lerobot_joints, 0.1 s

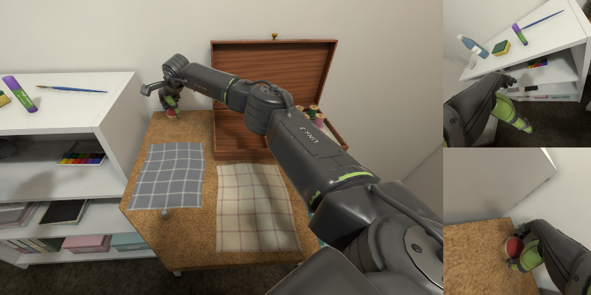R joints 88 20 -83 43 -112 58 -166, 731 -213 22, 3 -13 -99, 99 17 1, 50, tips 15 13 125, 24 78 126, 6 78 125, -10 40 62, -21 40 56. L joints 91 54 -58 107 71 -98 47, 499 251 185, 0 0 -100, -100 0 0, 96, tips 15 12 123, 21 -106 124, 4 -106 125, -13 -107 122, -28 -104 102. Torso joints 234. Base. Head -31 43. Camera 94 -42 428, 62 -38 -68, -52 -85 0
{"right_j1.pos": 88.2, "right_j2.pos": 20.5, "right_j3.pos": -83.0, "right_j4.pos": 42.8, "right_j5.pos": -111.9, "right_j6.pos": 58.1, "right_j7.pos": -166.1, "right_grip.pos": 52, "right_thumb_x.pos": 14.9, "right_thumb_y.pos": 12.5, "right_thumb_z.pos": 124.5, "right_index_x.pos": 23.6, "right_index_y.pos": 77.9, "right_index_z.pos": 125.5, "right_middle_x.pos": 6.4, "right_middle_y.pos": 77.6, "right_middle_z.pos": 125.3, "right_ring_x.pos": -9.5, "right_ring_y.pos": 39.9, "right_ring_z.pos": 61.7, "right_little_x.pos": -20.8, "right_little_y.pos": 39.9, "right_little_z.pos": 55.9, "left_j1.pos": 91.1, "left_j2.pos": 53.6, "left_j3.pos": -57.8, "left_j4.pos": 107.4, "left_j5.pos": 71.0, "left_j6.pos": -97.7, "left_j7.pos": 46.7, "left_grip.pos": 100, "left_thumb_x.pos": 15.1, "left_thumb_y.pos": 12.0, "left_thumb_z.pos": 123.1, "left_index_x.pos": 21.1, "left_index_y.pos": -105.7, "left_index_z.pos": 124.2, "left_middle_x.pos": 4.0, "left_middle_y.pos": -106.2, "left_middle_z.pos": 125.3, "left_ring_x.pos": -12.5, "left_ring_y.pos": -106.9, "left_ring_z.pos": 121.5, "left_little_x.pos": -28.1, "left_little_y.pos": -104.4, "left_little_z.pos": 102.2, "t1.pos": 233.8, "forward.pos": 0.0, "left.pos": 0.0, "turn_left.pos": 0.0, "pan.pos": -31.4, "tilt.pos": 43.1}

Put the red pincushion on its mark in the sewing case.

{"right_j1.pos": 88.3, "right_j2.pos": 20.6, "right_j3.pos": -83.1, "right_j4.pos": 43.1, "right_j5.pos": -111.9, "right_j6.pos": 58.2, "right_j7.pos": -165.9, "right_grip.pos": 37, "right_thumb_x.pos": 15.9, "right_thumb_y.pos": 29.7, "right_thumb_z.pos": 122.6, "right_index_x.pos": 22.5, "right_index_y.pos": 67.1, "right_index_z.pos": 124.5, "right_middle_x.pos": 6.4, "right_middle_y.pos": 68.0, "right_middle_z.pos": 123.4, "right_ring_x.pos": -9.5, "right_ring_y.pos": 39.9, "right_ring_z.pos": 59.2, "right_little_x.pos": -20.9, "right_little_y.pos": 39.6, "right_little_z.pos": 54.2, "left_j1.pos": 91.1, "left_j2.pos": 53.6, "left_j3.pos": -57.8, "left_j4.pos": 107.4, "left_j5.pos": 71.0, "left_j6.pos": -97.7, "left_j7.pos": 46.7, "left_grip.pos": 100, "left_thumb_x.pos": 15.1, "left_thumb_y.pos": 12.0, "left_thumb_z.pos": 123.1, "left_index_x.pos": 21.1, "left_index_y.pos": -105.6, "left_index_z.pos": 124.2, "left_middle_x.pos": 4.0, "left_middle_y.pos": -106.2, "left_middle_z.pos": 125.3, "left_ring_x.pos": -12.5, "left_ring_y.pos": -106.9, "left_ring_z.pos": 121.5, "left_little_x.pos": -28.1, "left_little_y.pos": -104.4, "left_little_z.pos": 102.2, "t1.pos": 233.8, "forward.pos": 0.0, "left.pos": 0.0, "turn_left.pos": 0.0, "pan.pos": -31.3, "tilt.pos": 43.1}
